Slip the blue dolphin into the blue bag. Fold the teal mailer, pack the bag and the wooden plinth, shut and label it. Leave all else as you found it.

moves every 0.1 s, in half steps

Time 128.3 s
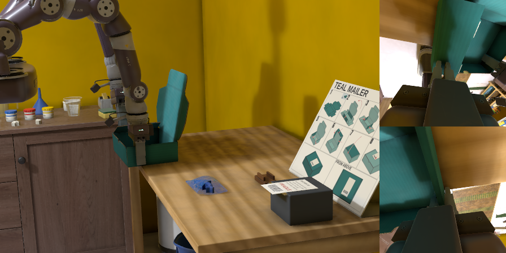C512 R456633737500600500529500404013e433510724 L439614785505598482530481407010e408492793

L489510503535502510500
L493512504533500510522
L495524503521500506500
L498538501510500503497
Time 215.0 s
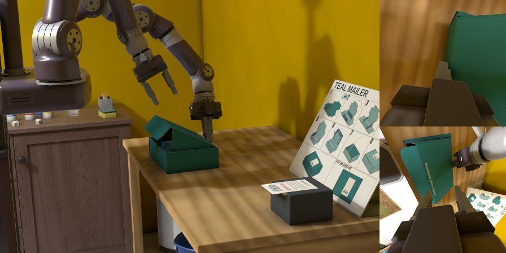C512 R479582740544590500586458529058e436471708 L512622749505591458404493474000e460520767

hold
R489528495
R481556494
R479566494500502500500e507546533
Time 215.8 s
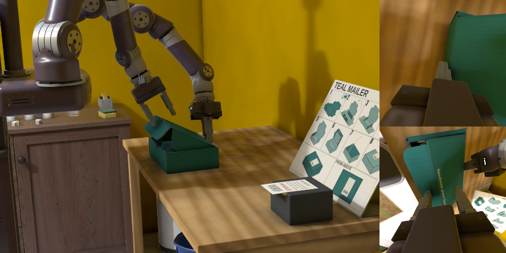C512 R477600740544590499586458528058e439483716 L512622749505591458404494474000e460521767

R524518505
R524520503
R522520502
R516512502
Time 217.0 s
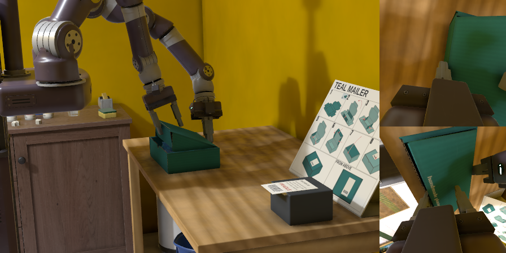C512 R481608740529595494592473528059e449489720 L512622749506591458404494474000e460520767

R499518498494504519500
R499518496495502517500
R495520496498502514500
R491524495499502512500
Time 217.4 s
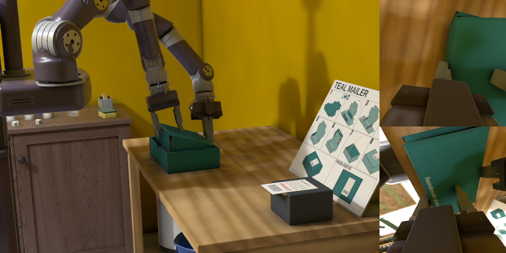C512 R480611740518598491595485527062e454491722 L512622749506591458404495474000e460521767

R488526492497502510500
R482524491
R474520488498500508500
R474520488498500508500
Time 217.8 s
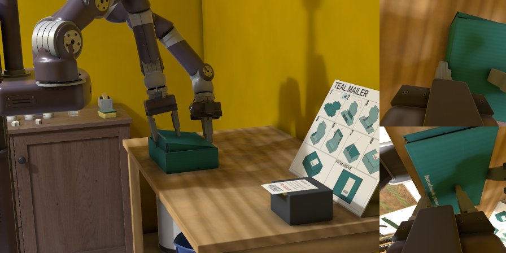C512 R477615740516598491596487526063e454493723 L512622748505591458404494474000e460521767

R477522487496500505506
R482524489
R486524490498500508500
R488518490
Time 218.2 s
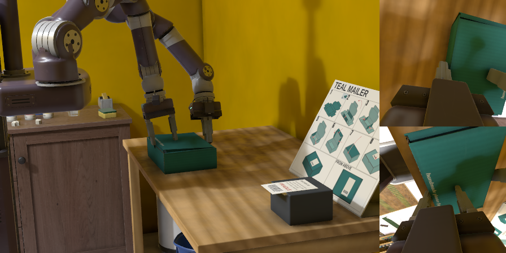C512 R475617739514599491596489526060e454495724 L512622748505591458404494474000e460521767

hold
hold
R498514493
R498508491 L501490498
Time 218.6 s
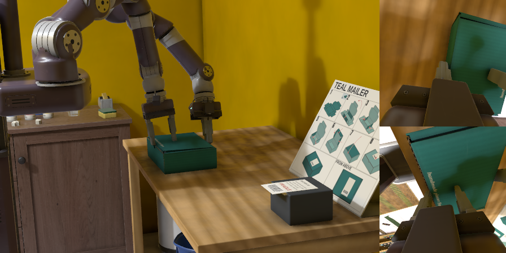C512 R475617739513599491596490526058e454495724 L512622748505591458404494474000e460521767

R501472490 L506454500
R504434485 L510416503
R519424470500500500500 L504408509502496501500
R533440449503500503493 L491422518505490504510
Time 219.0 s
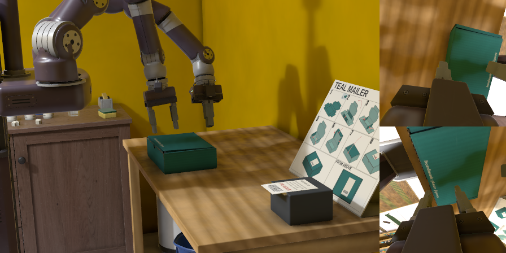C512 R478606735512599491596491526056e453486719 L513606750506591459404494472000e458510767

R548458433505500505500 L476448533510480507507
R557468423504500507494 L461470547514472508500
R561472420504500507500 L452480553516470511505
R559472419505502506495 L449482554516470511509
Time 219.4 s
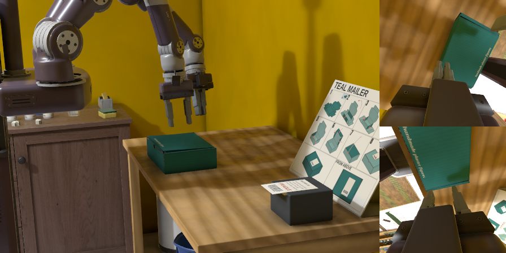C512 R491599719507600495596495526040e462480705 L505600761508595470412492453013e452498769

R559472417505502505500 L450484557518468509500
R559474417504500507490 L450484557518468509504
R561474418504500507500 L449482556518468511500
R555476424505500506500 L449482554518468511505
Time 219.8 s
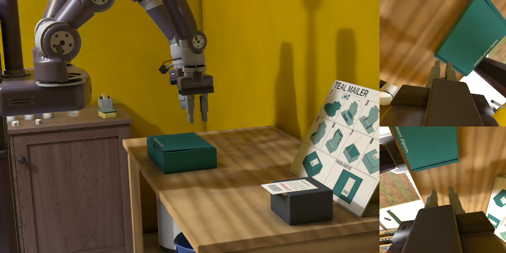C512 R504593702501600500597499525030e468477690 L495596773507598483427494432022e445490771

R535484452 L451484555518468509500
L450484557518468509508
R499498498 L448482558518468511500
L454484553516470509500
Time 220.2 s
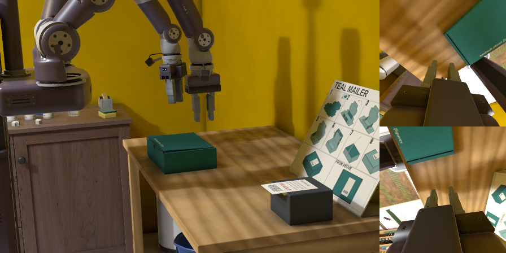C512 R507592699500600500597500525030e470477685 L484593785503600496445498417030e440484773

L470490531511482505500
L488496511505494504500
L498498501
hold
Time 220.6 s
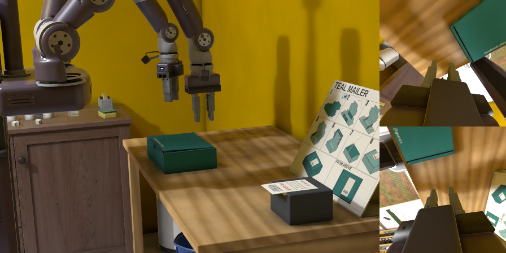C512 R507592699500600500597500525030e470477685 L482592788501600500449500414030e438482774

hold
R497498497
L499498498 B500497500
B499489500
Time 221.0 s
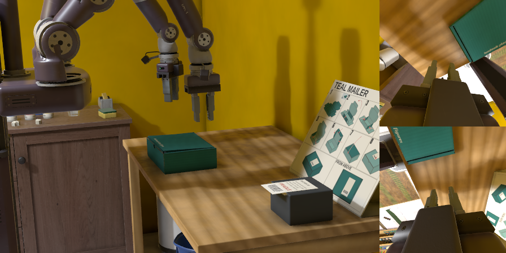C512 R507592698501600500597499525030e470477685 L482593788501600500449500414030e438482773

B497476500
B496464500
B495453500
B493445500
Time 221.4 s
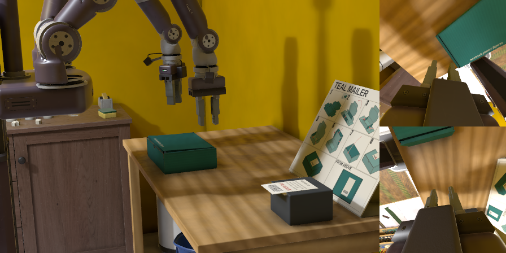C512 R510592682500600500597500526030e472476670 L485593771501600500449500414030e440482759

B492440499
R494498492502500501500 B491437499
B492437500
R491498489 B493439500
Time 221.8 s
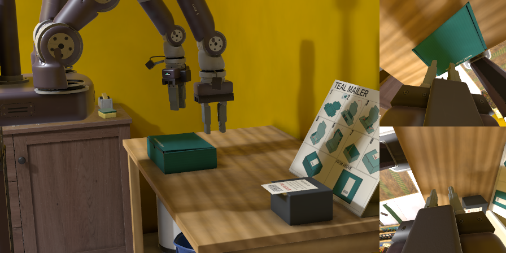C512 R513592654500600500597500525030e475475642 L488592743501600500449500414030e442480731

B495443501
B496451502
B497461501
R487496511 B498473500
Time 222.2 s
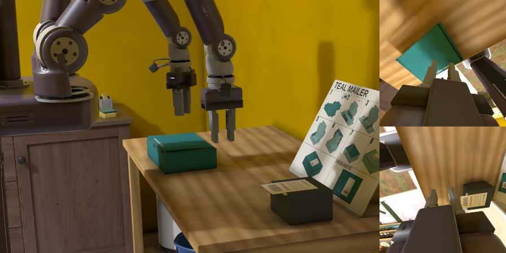C512 R516592634500600501597500525030e476474621 L492592723500600500449501414030e444480710

B499486500
hold
hold
hold
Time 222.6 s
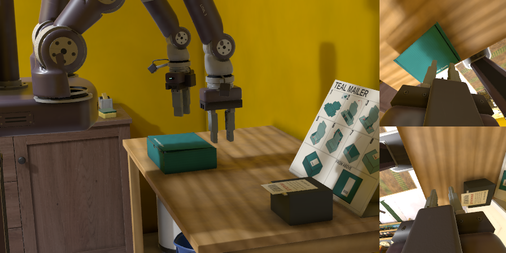C512 R516592633500600500597500526030e476474618 L491592722501600500449500414030e444480707

hold
hold
L495500496
R499504496501500498500
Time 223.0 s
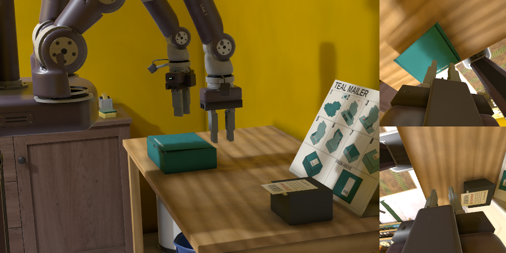C512 R516592632500600501597500526030e476474618 L491592722501600500449500414030e444480707

R509514490502500494500
R522528481502500486500
R537540473504498480500
R545548467503496474500
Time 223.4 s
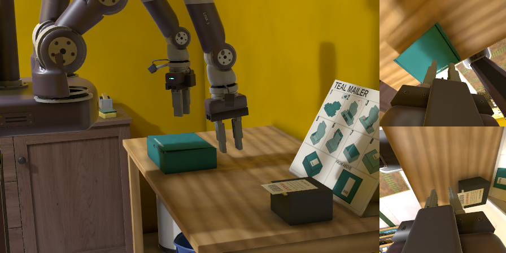C512 R523598628511599503596489526030e480477616 L491592722501600500449500414030e444480707

R551554461506496466500
R552558457507496460500
R553556453508496457500
R547550451511494453500
